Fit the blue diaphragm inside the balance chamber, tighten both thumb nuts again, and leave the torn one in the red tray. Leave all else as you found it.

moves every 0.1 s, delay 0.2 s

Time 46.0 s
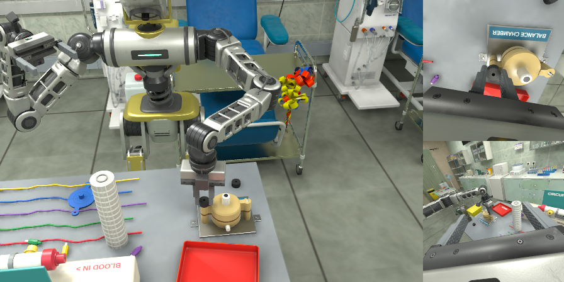C538 R399617484577513438437499422110e344681518 L494696434500600500600500504026e537646493

L500500500501439500500
L500500500501439500500
L500500500500439500500
L500500500500439500500
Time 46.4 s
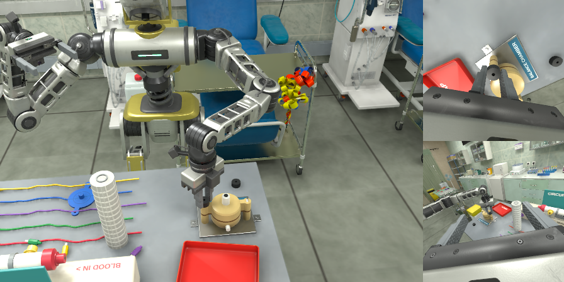C538 R399617484577513438437499422110e344681518 L494696434500600500550500587026e536648493

L500500500500439500500
L500500500500440500500
L500500500500440500500
L500500501500439500500
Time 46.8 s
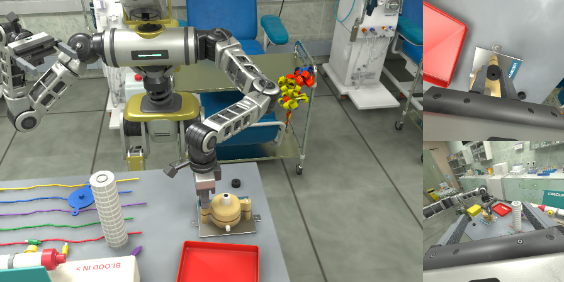C538 R399617484577513438437499422110e344681518 L494696434500600500463500593026e536649493

L500500501500439501500
L500500501500439501500e499508501
L500500501500439500500
L500500501500439500500
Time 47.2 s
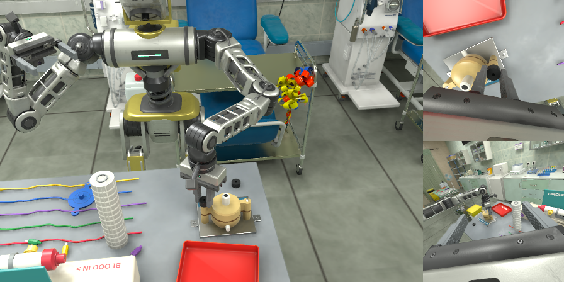C538 R399617484577513438437499422110e344681518 L494696434500600500408500540026e536650493

L500500501500439501500
L500500501500440501500
L500500501500440501500
L500500501500439501500
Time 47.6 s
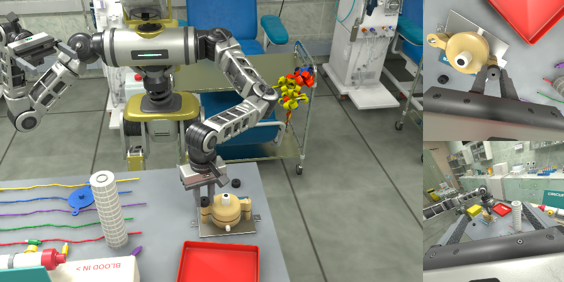C538 R399617484577513438437499422110e344681518 L494696434500600500417500444026e535653493

L499500501500439501500
L499500501500439501500
L499500501500439501500
L499500500500439501500
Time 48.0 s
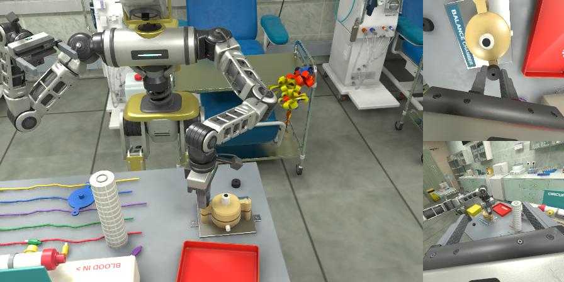C538 R399617484577513438437499422110e344681518 L494696434500600500493500400026e534656493

L499500500500444501500
L499500500500464500500
hold
hold
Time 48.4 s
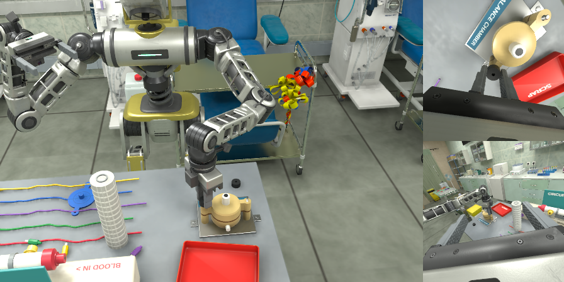C538 R399617484577513438437499422110e344681518 L494696434500600500563500422026e532658493

hold
L500500500500504501513
L500500500500511501500
L500500500499530500500
